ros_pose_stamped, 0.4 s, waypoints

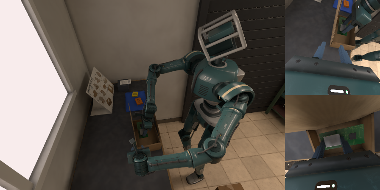R 521 67 124, 27 0 -96, -4 -100 -1, 49. L 587 230 200, -2 -76 -65, -100 3 0, 44. Base. Camera 610 671 944, -13 -76 -64, -97 22 -6
right_pose: {position: {x: 0.5211, y: 0.0671, z: 0.1241}, orientation: {x: -0.990, y: 0.022, z: -0.137, w: 0.002}}
right_gripper: {position: 0.0493}
left_pose: {position: {x: 0.5865, y: 0.2297, z: 0.1999}, orientation: {x: 0.632, y: -0.652, z: 0.292, w: 0.301}}
left_gripper: {position: 0.0439}
base: {forward: 0.0000, left: 0.0000, turn_left: 0.000}

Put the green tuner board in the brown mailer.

right_pose: {position: {x: 0.5228, y: 0.0731, z: 0.1241}, orientation: {x: -0.990, y: 0.022, z: -0.140, w: 0.003}}
right_gripper: {position: 0.0454}
left_pose: {position: {x: 0.5865, y: 0.2293, z: 0.2000}, orientation: {x: 0.633, y: -0.651, z: 0.291, w: 0.300}}
base: {forward: 0.0002, left: 0.0001, turn_left: 0.000}
